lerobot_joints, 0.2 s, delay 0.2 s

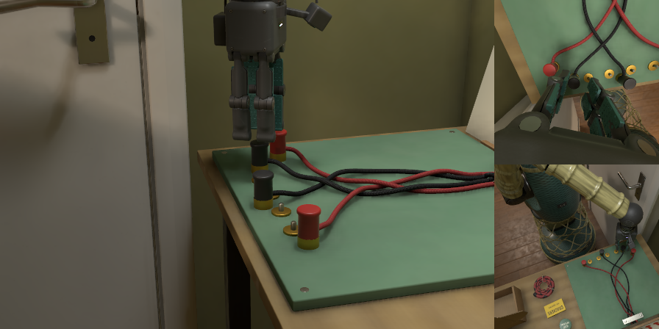R joints 151 -7 39 102 -17 -52 82, 619 154 70, 1 0 -100, -55 -83 0, 34. Torso joints 397. Camera 355 -621 323, 29 89 -36, 95 -31 -2
{"j1.pos": 151.1, "j2.pos": -6.6, "j3.pos": 39.3, "j4.pos": 102.4, "j5.pos": -17.2, "j6.pos": -51.9, "j7.pos": 82.0, "grip.pos": 31, "t1.pos": 396.6}

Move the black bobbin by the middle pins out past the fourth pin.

{"j1.pos": 152.9, "j2.pos": 1.7, "j3.pos": 39.1, "j4.pos": 110.5, "j5.pos": -23.9, "j6.pos": -51.0, "j7.pos": 72.1, "grip.pos": 31, "t1.pos": 396.1}
